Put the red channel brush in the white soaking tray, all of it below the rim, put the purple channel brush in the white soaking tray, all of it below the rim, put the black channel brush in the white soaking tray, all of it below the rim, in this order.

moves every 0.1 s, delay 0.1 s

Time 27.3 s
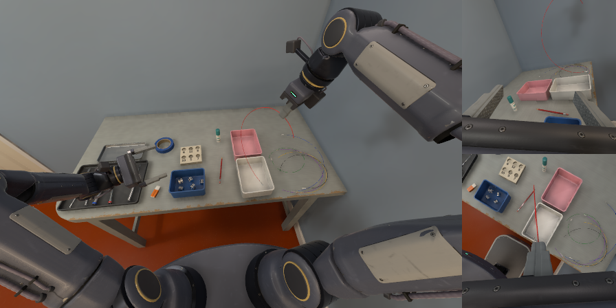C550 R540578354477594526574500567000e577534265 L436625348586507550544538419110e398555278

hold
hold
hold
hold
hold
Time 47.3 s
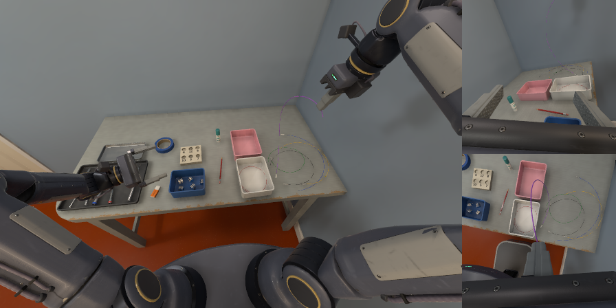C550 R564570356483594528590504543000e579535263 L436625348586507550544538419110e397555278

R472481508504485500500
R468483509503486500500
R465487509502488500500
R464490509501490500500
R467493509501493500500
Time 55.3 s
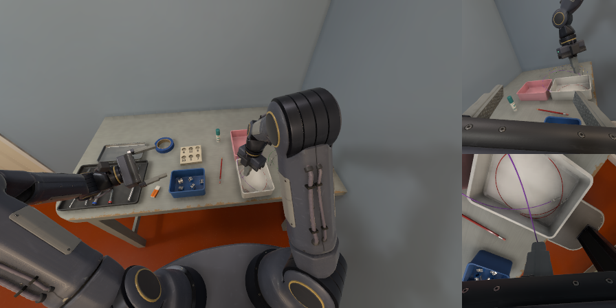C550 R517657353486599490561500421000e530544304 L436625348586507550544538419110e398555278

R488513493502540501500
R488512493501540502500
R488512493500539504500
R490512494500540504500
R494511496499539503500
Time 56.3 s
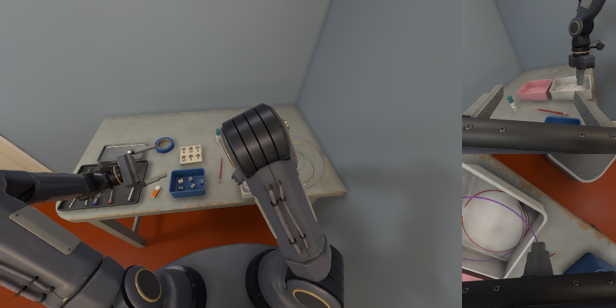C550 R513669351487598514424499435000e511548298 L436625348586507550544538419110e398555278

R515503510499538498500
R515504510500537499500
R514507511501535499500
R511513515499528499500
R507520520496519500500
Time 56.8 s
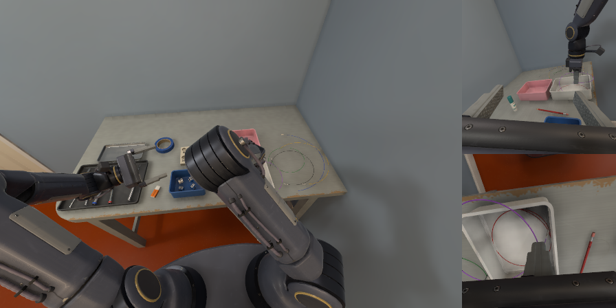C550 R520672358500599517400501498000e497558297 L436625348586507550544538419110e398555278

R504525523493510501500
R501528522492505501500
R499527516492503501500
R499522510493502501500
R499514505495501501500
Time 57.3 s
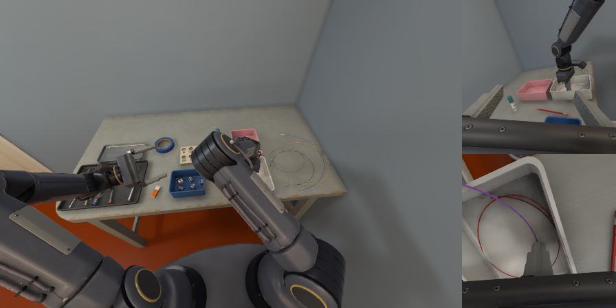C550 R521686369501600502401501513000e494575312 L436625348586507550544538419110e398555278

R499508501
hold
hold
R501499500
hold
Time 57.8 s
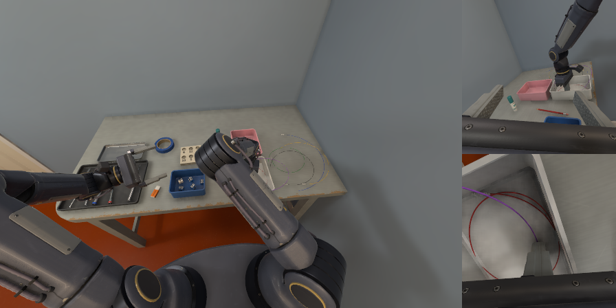C550 R521690370501600499401501514000e494580316 L436625348586507550544538419110e398555278

hold
hold
hold
hold
hold
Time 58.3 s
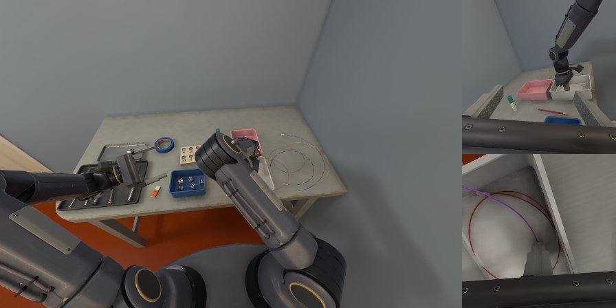C550 R521690370501600499401501514000e495580316 L436625348586507550544538419110e398555278

hold
R500496501502499500500
R500492503504499500500
R499486506508498500500
R497481509512497499500e495485484
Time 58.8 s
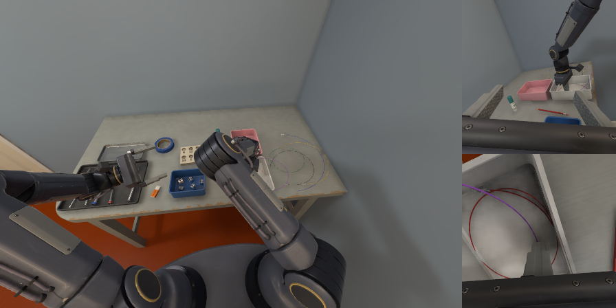C550 R520687371501600504401500513000e494578315 L436625348586507550544538419110e398555278

R496474512516496499500e494481479
R495469513517495499500e498477478
R492467513515493499500
R489469511512490499500
R486468510508488499500
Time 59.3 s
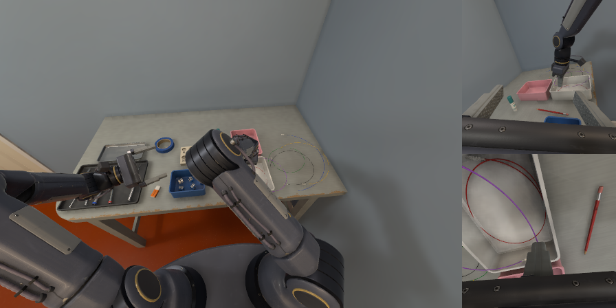C550 R516672378500595531400500502000e494567305 L436625348586507550544538419110e398555278

R484470507504487499500
R481470506501485499500
R481470504499483499500
R480470504498483500500
R480470504499483500500
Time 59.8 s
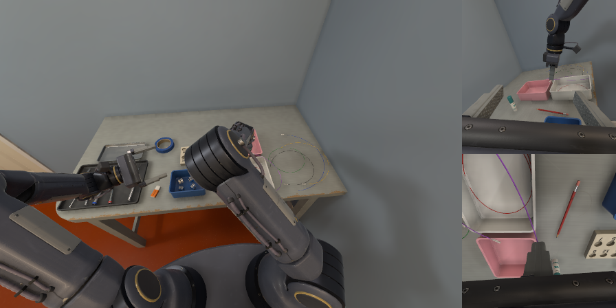C550 R506656382492594534404502474000e496559297 L436625348586507550544538419110e398555278

R480470504500483500500
R481470504500483500500
R487469502500481498500
R494468499500479495500e508492496
R503466496501475491500e508490493
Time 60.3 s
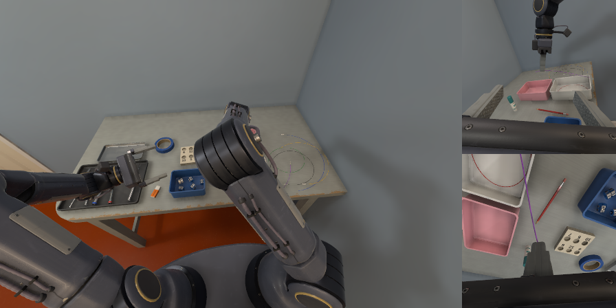C550 R497639383484594529418504443000e502553295 L436625348586507550544538419110e398555278

R512465494502472487500
R520464492501469484500
R524464489500468482500
R526463489499467481500
R527463489498467482500
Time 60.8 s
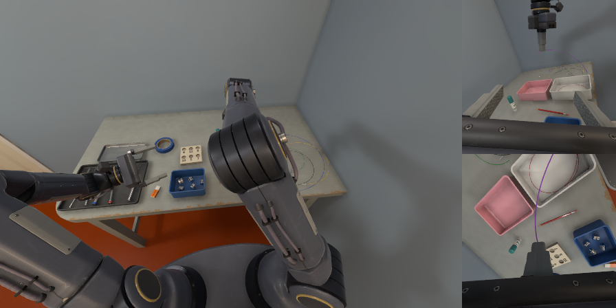C550 R505620380496597524466522409000e508545289 L436625348586507550544538419110e398555278

R528462489497466482500
R527463489495467482500
R527463488494466482500
R526464488493465483500e515492495
R522468489492465487500
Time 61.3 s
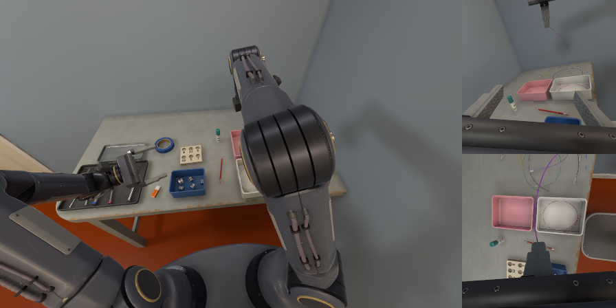C550 R519600374514597521534515407000e518539284 L436625348586507550544538419110e398555278

R518471490491464490500
R514476490491463494500
R511479490491461497500
R508482490492460500500
R506483490493459502500
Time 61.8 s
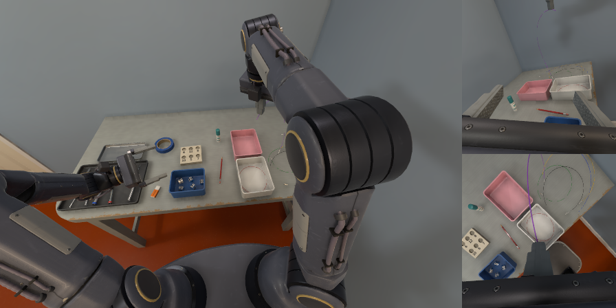C550 R527586369514598517588495452000e531534282 L436625348586507550544538419110e398555278

R506483490495459503500
R506484490497459503500
R506483490498458503500e521498498
R505483490499459503500
R505484491500460503500
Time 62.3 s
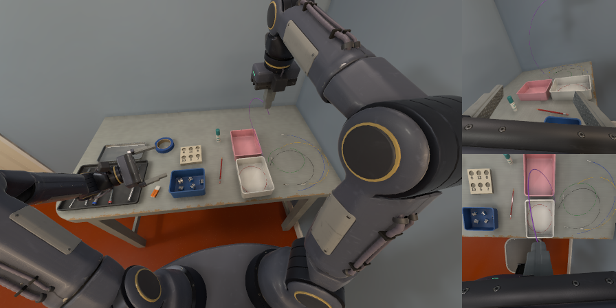C550 R529577364497599514596499529000e547532281 L436625348586507550544538419110e398555278

R505484491501461503500
R505486492502465503500
R504488493503471503500
R503491495503480502500
R502494496502488501500
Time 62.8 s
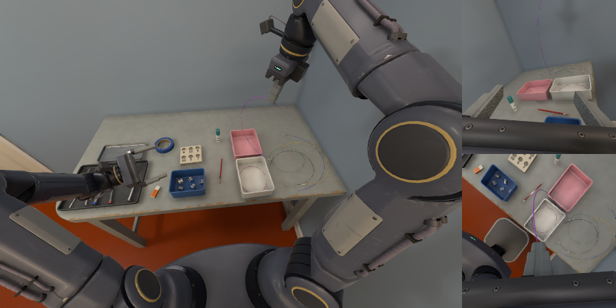C550 R531569361484598511560501580000e556532280 L436625348586507550544538419110e398555278

R501497497501494501500
R501499498500498500500
hold
hold
hold
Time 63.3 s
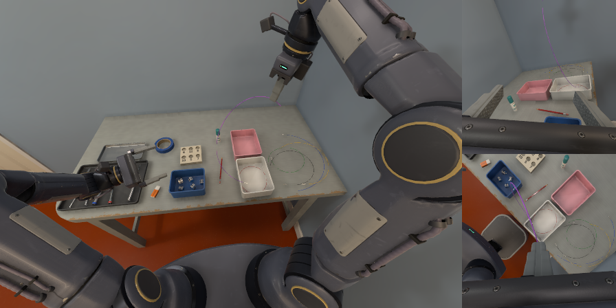C550 R532568360482598510553501585000e557532280 L436625348586507550544538419110e398555278

hold
hold
hold
hold
hold
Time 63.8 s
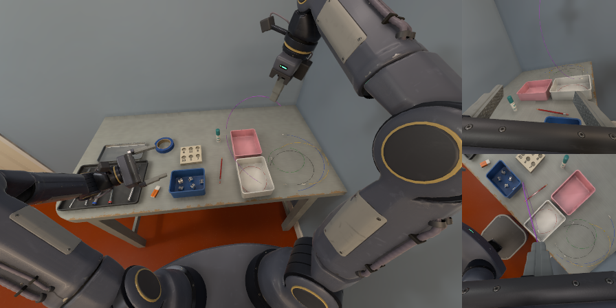C550 R532568360482598510553501585000e557532280 L436625348586507550544538419110e398555278

hold
hold
hold
hold
hold
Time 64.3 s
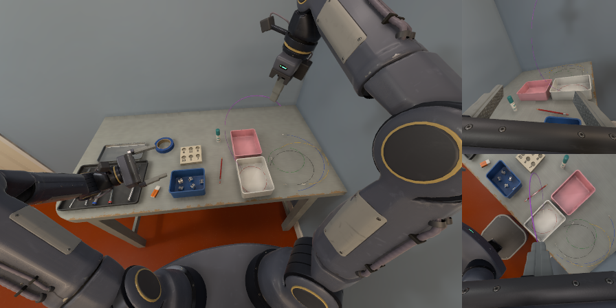C550 R532568360482598510553501585000e557532280 L436625348586507550544538419110e398555278

hold
hold
hold
hold
hold
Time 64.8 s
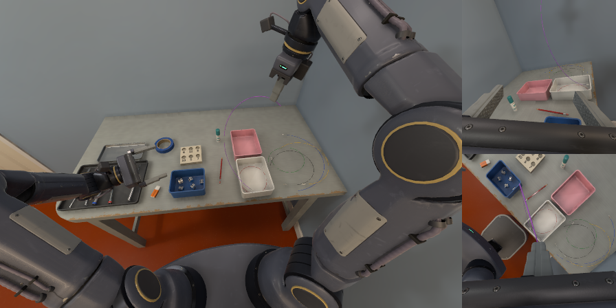C550 R532568360482598510553501585000e557532280 L436625348586507550544538419110e398555278

hold
hold
hold
hold
hold
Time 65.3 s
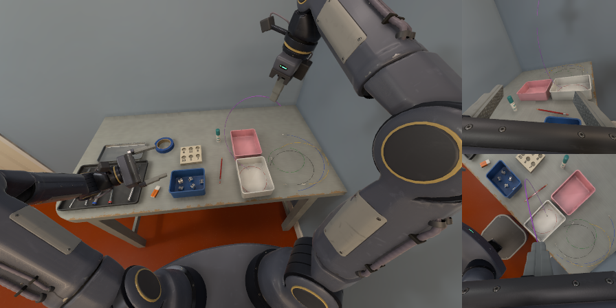C550 R532568360482598510553501585000e557532280 L436625348586507550544538419110e398555278

hold
hold
hold
hold
hold
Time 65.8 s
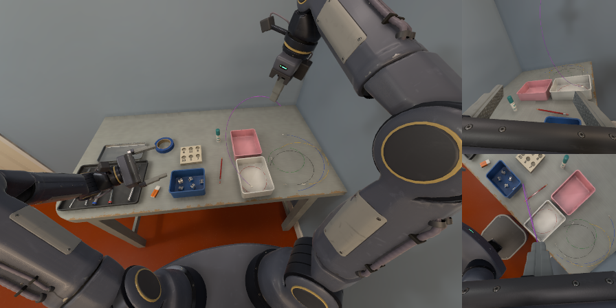C550 R532568360482598510553501585000e557532280 L436625348586507550544538419110e398555278

hold
hold
hold
hold
hold
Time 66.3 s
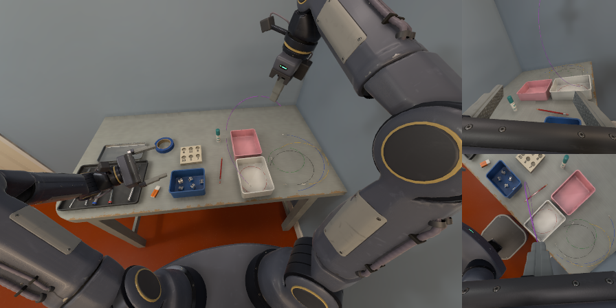C550 R532568360482598510553501585000e557532280 L436625348586507550544538419110e398555278

hold
hold
hold
hold
hold
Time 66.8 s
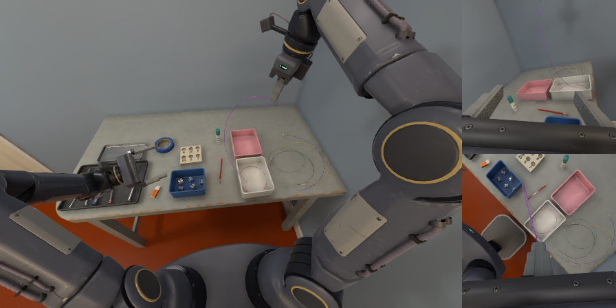C550 R532568360482598510553501585000e557532280 L436625348586507550544538419110e398555278

hold
hold
hold
hold
hold
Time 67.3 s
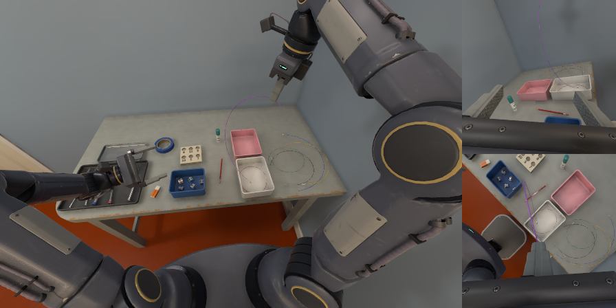C550 R532568360482598510553501585000e557532280 L436625348586507550544538419110e398555278

hold
hold
hold
hold
hold
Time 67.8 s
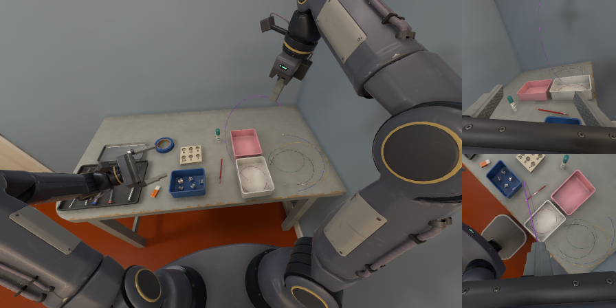C550 R532568360482598510553501585000e557532280 L436625348586507550544538419110e398555278

hold
hold
hold
hold
R503503501498499497500
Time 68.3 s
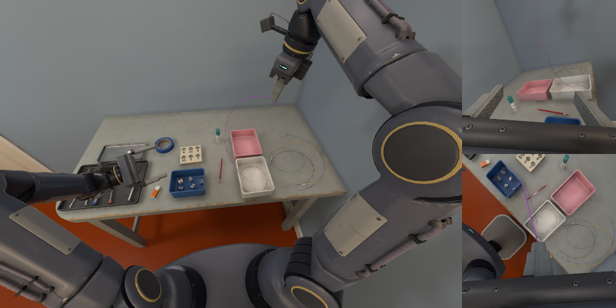C550 R532568360482598510553501585000e557532280 L436625348586507550544538419110e398555278

R506507504496498494500
R509513508493498488500
R512518510491498484500
R508524510489500484500
R503529508489504486500
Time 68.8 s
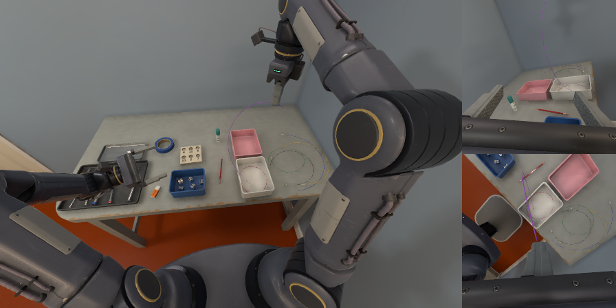C550 R536575364501600498551501586000e549534288 L436625348586507550544538419110e398555278

R497533507490507487500
R492535506491510488500e469516525
R490536505492512488500e469518525
R490536503493513490500e474519522
R492537498497519493500
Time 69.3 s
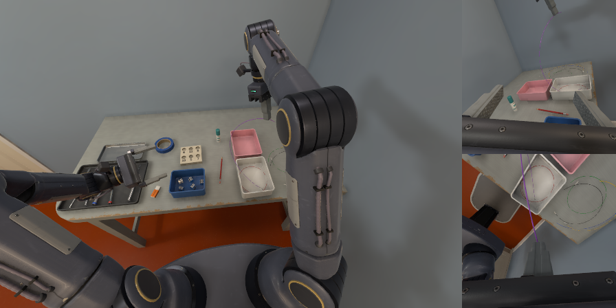C550 R532594368523595478565502576000e533542302 L436625348586507550544538419110e398555278

R493537493501526497500
R494535487504533502500
R494537482505540505500
R495536480504543506500e504493490
R495536480501545506500e503494491
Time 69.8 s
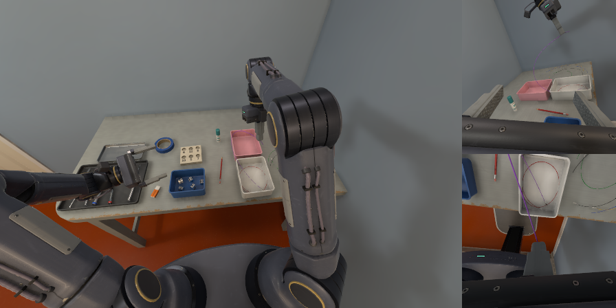C550 R528615362506595471597502526000e530543303 L436625348586507550544538419110e398555278

R494536481498545506500e504496496
R494535481495544506500e504498499
R495535480492543506500e503501503
R495535480489543506500e502504507
R494533482488540505500e501506510
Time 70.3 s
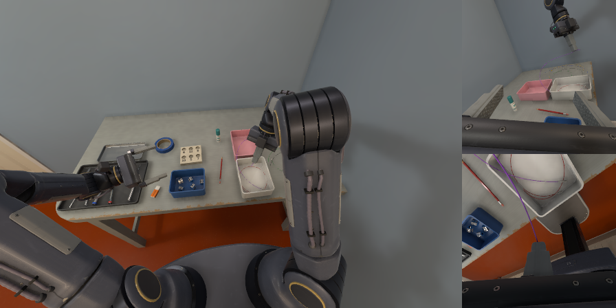C550 R524635352471591472582509444000e531541301 L436625348586507550544538419110e398555278

R494531485488537504500e499506510
R491527490492534502500e495505507
R488525495496531499500e490503501
R486521499499527497500e487502497
R485520501501526497500
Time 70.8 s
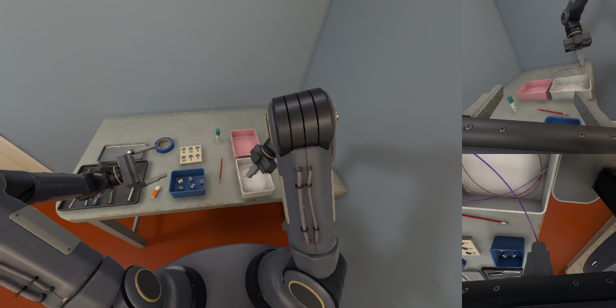C550 R519651346452587484530499405000e529544304 L436625348586507550544538419110e398555278

R485519502501526498500
R486519502501526499500
R485519502502527500500
R485519501502526501500e489504499
R486517501502524503500e489506502
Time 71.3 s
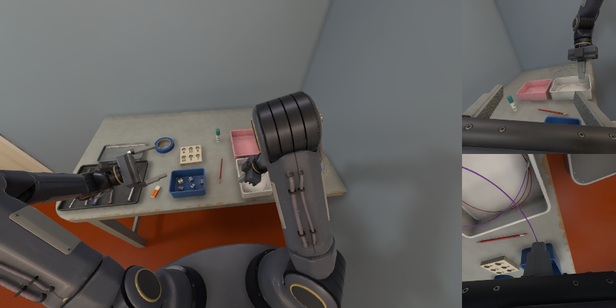C550 R510662348453588510480501402000e523545302 L436625348586507550544538419110e398555278

R488516501502523504500
R492512501501518503500
R495507501501511502500
R497503500501505502500
R500501499500502501500
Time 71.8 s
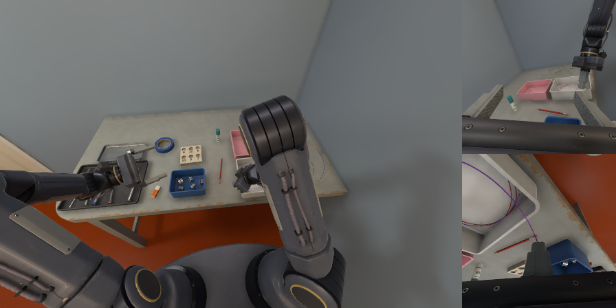C550 R505669349455585527450501414000e519547304 L436625348586507550544538419110e398555278

hold
hold
R503499501500504499500
R506498503499510499500
R510498506497517498500
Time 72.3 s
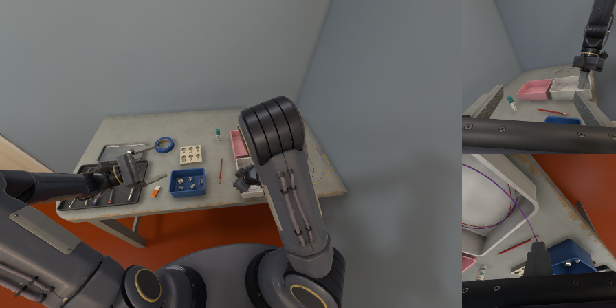C550 R506669349457586529445500416000e518547303 L436625348586507550544538419110e398555278

R514498509496524497500
R517498511497528497500e493498491
R518498512499531498500
R518498511501531499500
R518498511501531499500
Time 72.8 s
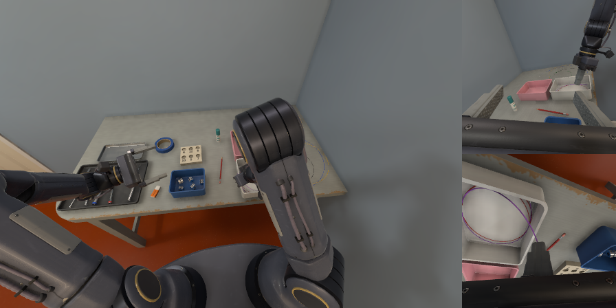C550 R513668355477588541412500452000e516546299 L436625348586507550544538419110e398555278

R516500513500530500500
R512503514497527502500
R508508515493522503500
R505510517491519503500
R504511518489519503500e559511539
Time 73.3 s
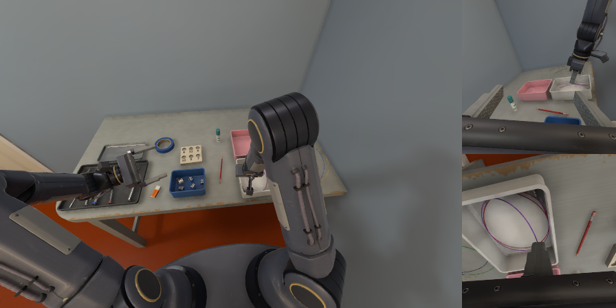C550 R520671363497591541400497501000e523546304 L436625348586507550544538419110e398555278

R503512520487521504500
R501515520485522504500
R500516520485522502500
R500517518486521502500e515533530
R500518517488519502500e518536528
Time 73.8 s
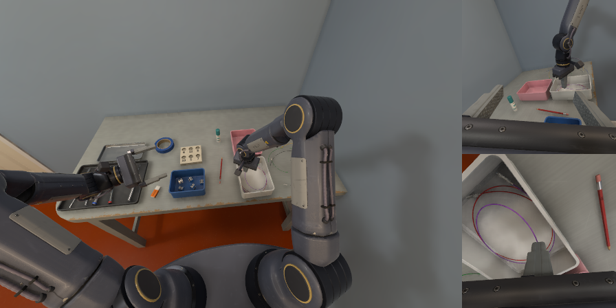C550 R520679374504599516409497541000e545557324 L436625348586507550544538419110e398555278

R501518516491516503500e517535524
R501518514494513503500e514531519
R500515510496510503500e512526515
R500511507498507502500e509519510
R501506504499504501500
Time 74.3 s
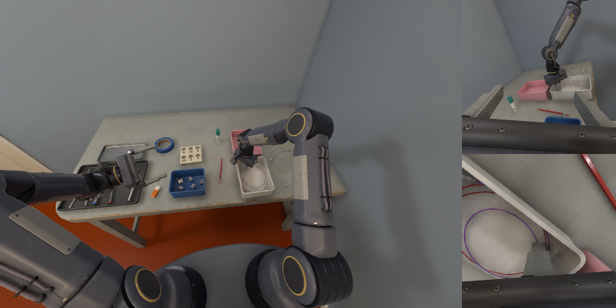C550 R520688382501600500423501563000e553574335 L436625348586507550544538419110e398555277

R501503501499502501500
R500500500
hold
hold
R500499499501500500527
hold
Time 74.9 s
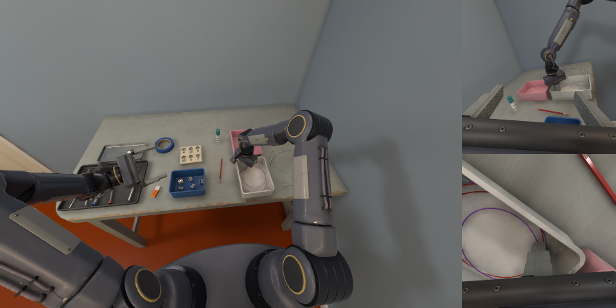C550 R520690383500600499425501566000e554578337 L436625348586507550544538419110e398555278

R501499499500500500500
hold
hold
hold
hold
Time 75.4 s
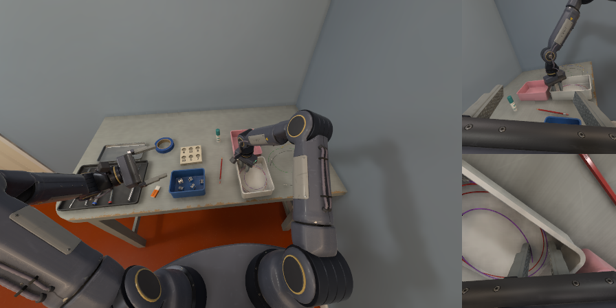C550 R520690383500600499425501566027e554577337 L436625348586507550544538419110e398555278

hold
R502499498500500500507
R504499496500500500522
R506499495
R507500494500500500519
R506500494
R505499495
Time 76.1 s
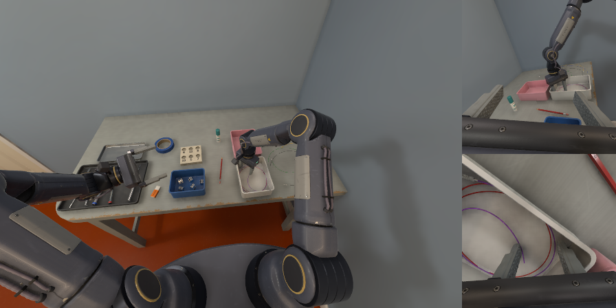C550 R522690381500600499425501566056e555576336 L436625348586507550544538419110e398555278

R503499497
hold
hold
R501499499502497502500
R502498498503493505497
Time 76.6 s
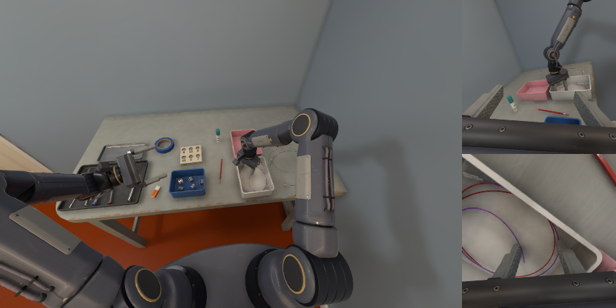C550 R523690380500600500424500565056e556576336 L436625348586507550544538419110e398555278

R503497497505488508500
R503496497506485511496
R503496496506483510500
R504497497505481509500
R503498497503480506500
